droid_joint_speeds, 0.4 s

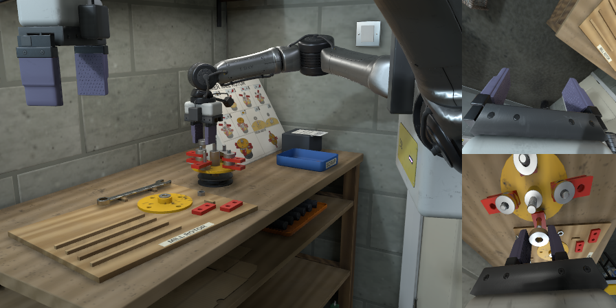R joints 108 55 -116 87 -79 80 -41, 567 -401 140, 0 0 -100, -94 35 0, 32. L joints -32 137 37 91 129 -85 27, 515 347 351, 0 0 -100, 0 -100 0, 94. Torso joints 425. Base. Camera 214 846 404, 21 -95 -23, -98 -21 -1

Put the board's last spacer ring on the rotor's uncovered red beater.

[-0.03, 0.01, -0.01, 0.00, -0.02, -0.03, 0.00, 1.00, 0.00, 0.00, 0.00, 0.00, 0.00, 0.00, 0.00, 0.00, 0.000, 0.000, 0.000, 0.000]
